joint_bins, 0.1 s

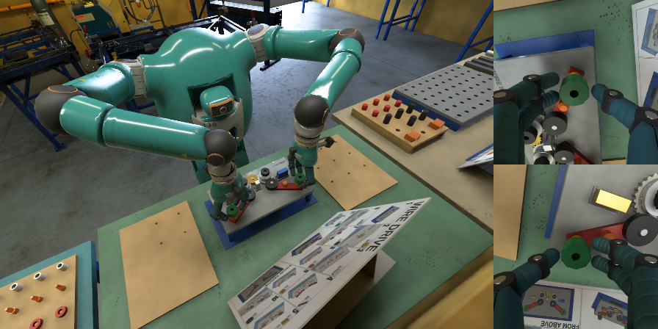R joints 108 49 -97 91 108 -74 -51, 486 -116 115, 0 -1 -100, -35 94 0, 35, tips 0 -27 145, 12 25 147, -12 25 146. L joints 98 48 -81 91 -82 84 51, 487 110 115, 0 0 -100, 98 -19 0, 35, tips 0 26 145, 12 -26 147, -12 -26 147. Torso joints 485. Base. Camera 809 -193 650, -62 26 -74, 46 89 -7

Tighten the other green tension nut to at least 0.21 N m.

125 128 133 127 126 125 84 70 128 128 128 128 128 128 128 128 128 129 128 127 128 129 127 172 72 128 128 128 128 128 128 128 128 128 128 128 128 128
